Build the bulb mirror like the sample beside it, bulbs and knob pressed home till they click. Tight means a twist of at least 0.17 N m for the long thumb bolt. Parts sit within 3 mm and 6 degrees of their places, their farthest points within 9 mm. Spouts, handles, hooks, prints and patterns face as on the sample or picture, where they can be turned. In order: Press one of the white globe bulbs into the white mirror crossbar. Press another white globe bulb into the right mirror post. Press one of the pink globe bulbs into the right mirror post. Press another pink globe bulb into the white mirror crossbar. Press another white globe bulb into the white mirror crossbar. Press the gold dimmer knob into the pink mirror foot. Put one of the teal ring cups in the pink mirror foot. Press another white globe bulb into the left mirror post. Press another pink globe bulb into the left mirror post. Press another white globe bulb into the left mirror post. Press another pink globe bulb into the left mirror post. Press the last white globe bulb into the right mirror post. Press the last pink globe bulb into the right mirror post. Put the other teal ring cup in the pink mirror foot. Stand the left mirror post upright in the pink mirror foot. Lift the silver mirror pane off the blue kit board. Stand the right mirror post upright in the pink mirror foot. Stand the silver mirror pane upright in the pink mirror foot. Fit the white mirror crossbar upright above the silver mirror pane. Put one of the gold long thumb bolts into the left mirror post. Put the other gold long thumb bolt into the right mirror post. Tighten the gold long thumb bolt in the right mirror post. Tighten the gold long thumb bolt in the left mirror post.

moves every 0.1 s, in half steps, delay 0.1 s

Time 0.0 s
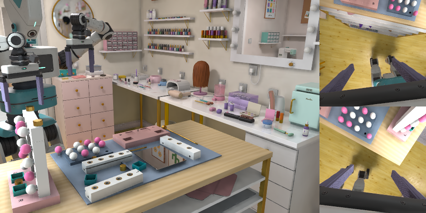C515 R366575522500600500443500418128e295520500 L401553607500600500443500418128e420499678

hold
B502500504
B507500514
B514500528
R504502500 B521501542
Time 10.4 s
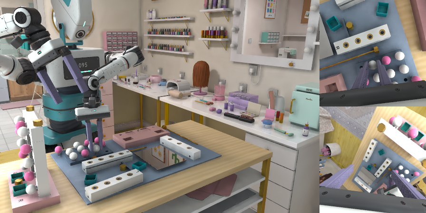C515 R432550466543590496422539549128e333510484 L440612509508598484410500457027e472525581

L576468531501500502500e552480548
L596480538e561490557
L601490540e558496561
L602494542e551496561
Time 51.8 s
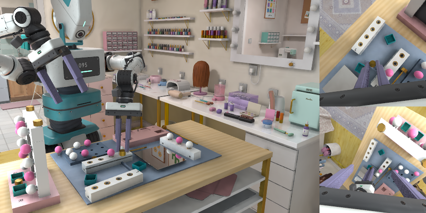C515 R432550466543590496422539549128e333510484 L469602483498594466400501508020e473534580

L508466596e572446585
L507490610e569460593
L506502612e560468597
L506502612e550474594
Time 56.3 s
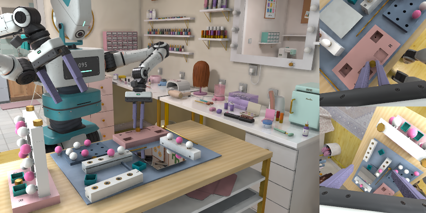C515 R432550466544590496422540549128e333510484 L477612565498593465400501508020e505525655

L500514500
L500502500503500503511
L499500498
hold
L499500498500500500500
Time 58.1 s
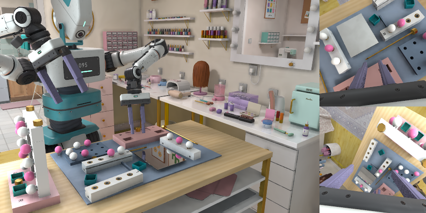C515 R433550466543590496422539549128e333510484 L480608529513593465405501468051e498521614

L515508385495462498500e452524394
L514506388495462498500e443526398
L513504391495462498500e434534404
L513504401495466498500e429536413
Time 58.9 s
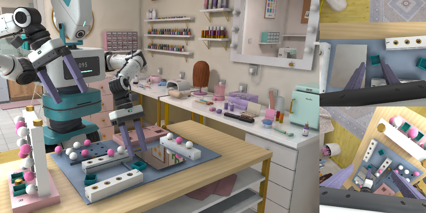C515 R433550466543590496422539549128e333510484 L483610488530591472431500428051e472534580

hold
hold
hold
hold
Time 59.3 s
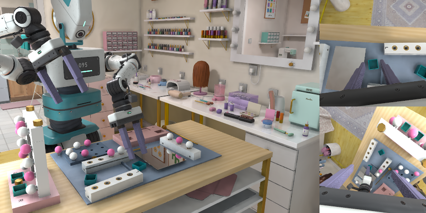C515 R433550466543590496422539549128e333510484 L484610484532591472433500425051e468536577

hold
L500522500
L500544500
L499544498
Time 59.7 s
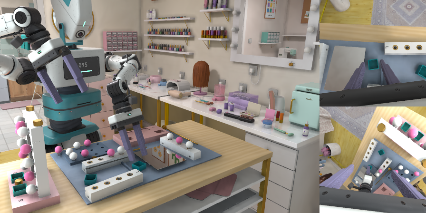C515 R433550466543590496422539549128e333510484 L484613484532591472433500425051e468537577

L501530497
L500516500
L500506500
hold
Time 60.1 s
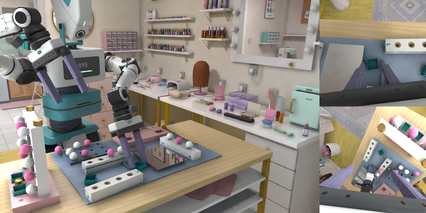C515 R433550466543590496422539549128e333510484 L484619484532591472433500425051e468541576

L500502500500500500482
hold
hold
hold
hold
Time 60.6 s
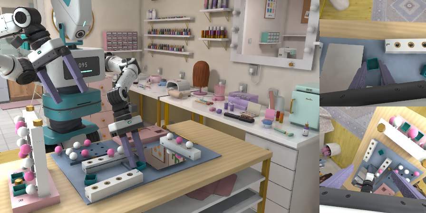C515 R432550466543590496422539549128e333510484 L484619484531591471433500426038e468541576

hold
L501478508500504500494
L502456521500512500500
L502450542501528502500
L500458563501542502500
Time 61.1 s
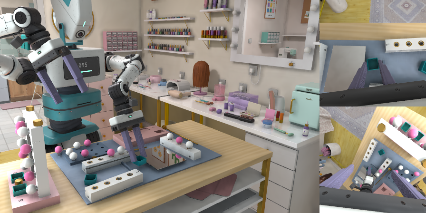C515 R432550466543590496422539549128e333510484 L484612489528590468425500433038e477534583

L498456579501550502500
L496454588503556501500
L495452593503560501500e567464615
L496452595501562502500
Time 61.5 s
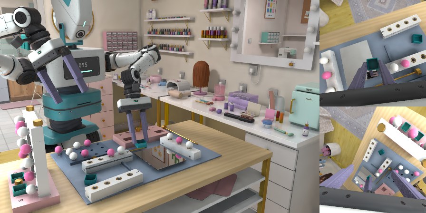C515 R433550466543590496422539549128e333510484 L484602508513590459405500469038e495525606

L497458597501562502500
L498470598503560501500
L498488600502560499500
L497508603500562500500
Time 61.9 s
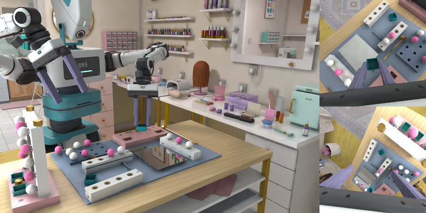C515 R433550466543590496422539549128e333510484 L484595527496590457400500509038e503525625

L499522607503562501500e512530597
L499530607503562501500
L498532605503560501500
L498532600501556502500
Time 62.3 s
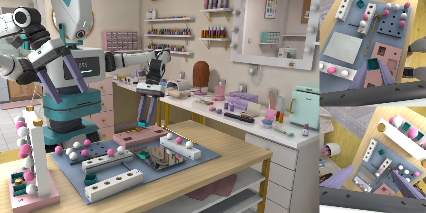C515 R433550466543590496422539549128e333510484 L485600553475591466419500558038e507534651

L500530589500550500500
L501528575502542499500
L500528552502530499500
L499532524500514500500e498504510
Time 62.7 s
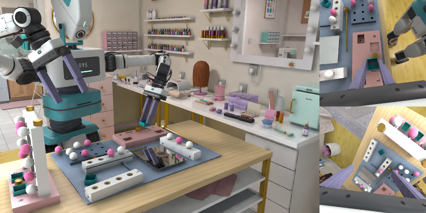C515 R433550466543590496422539549128e333510484 L485606569466591474439500579038e506538660

L501526508500504500500e500504500
L501512502
hold
hold
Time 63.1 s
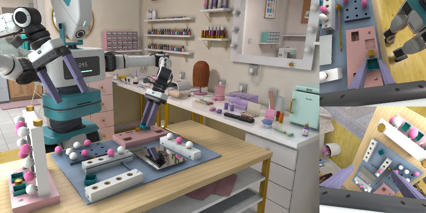C515 R433550466543590496422539549128e333510484 L485610571465591476443500582038e505540662

L500500500499500498500
L502502499498500490500
L503504497498500484500
L504506498499500487500
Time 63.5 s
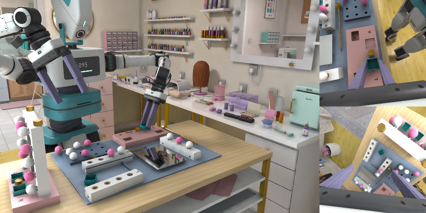C515 R433550466543590496422539549128e333510484 L485611571470592475443504582038e505539662

L502508499
L498506501
L494502502
L494500500501500502500
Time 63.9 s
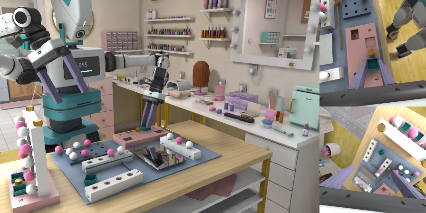C515 R433550466543590496422539549128e333510484 L485612571473593474443506582038e505539662

L496500500500500504500
L497502499501500508500
L497502499501500513500
L497504499500500511500
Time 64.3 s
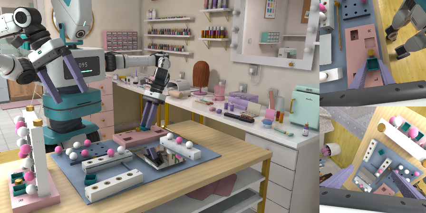C515 R433550466543590496422539549128e333510484 L485612571470592475443503582038e505540662

L497504499501500508500
L499506498
L500506500
hold
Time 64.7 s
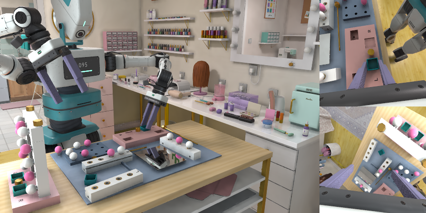C515 R433550466543590496422539549128e333510484 L485613571465591476443500582038e506541661

hold
L500500500500500500510
L500500500500500500509
hold
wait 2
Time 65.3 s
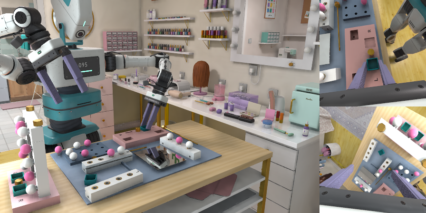C515 R433550466543590496422539549128e333510484 L485613571465591476443500582047e506541661

hold
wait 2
R490514524495490504460 L504476500
R479530550490480508460 L515448505501498497500
R471542571488472514460 L543436515501494493500e495468513
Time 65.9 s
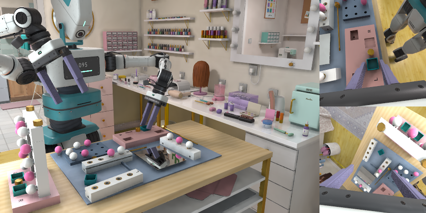C515 R431552469542591496419539544128e331511484 L486609571465591476442500582047e505539662

R464552584486464519500 L571434525502492488500
R461562590484460520460e494500502 L586432529503490486500
R464570586484458520460e503494503 L588432530505490485500
R469584571485456521460e518494497 L588432530505490485500
